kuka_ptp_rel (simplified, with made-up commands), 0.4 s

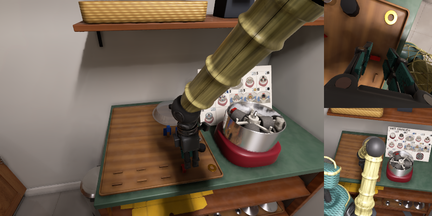R joints 153 0 30 127 -37 -36 132, 536 -37 72, 4 -14 -99, -96 -28 0, 36. Torso joints 558. Base. Head 8 34. Camera 138 12 565, 82 11 -56, 14 -99 0

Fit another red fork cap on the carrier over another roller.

PTP_REL {A1 -1.94, A2 -2.38, A3 -1.45, A4 0.43, A5 -0.98, A6 3.91, A7 0.32}
GRIP(40.0)
